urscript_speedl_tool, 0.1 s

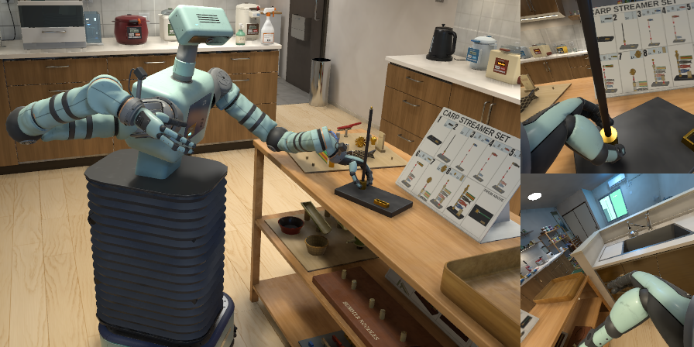R -150 389 1128, 85 39 35, 28 21 -94, 81, tips 13 -10 103, 18 89 104, 3 90 105. L 362 694 1588, 36 80 -48, -79 -1 -61, 32, tips 13 -17 104, 19 -61 105, 5 -61 105. Base. Camera 732, 1 39 92, 100 -3 0

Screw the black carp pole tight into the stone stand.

speedl(in_tool([0.000, 0.000, 0.000, 0.00, 0.00, 0.00]), a=5) # right
rq_move(0) # right
set_thumb([0.000, 0.000, 0.000]) # right
set_index([0.000, 0.000, 0.000]) # right
set_middle([0.000, 0.000, 0.000]) # right
speedl(in_tool([0.000, 0.000, 0.000, 0.49, 0.00, -0.67]), a=5) # left
rq_move(159) # left
set_thumb([-0.004, -0.011, 0.000]) # left
set_index([0.000, 0.000, 0.000]) # left
set_middle([0.000, 0.000, 0.000]) # left
set_base([0.000, 0.000, 0.00])
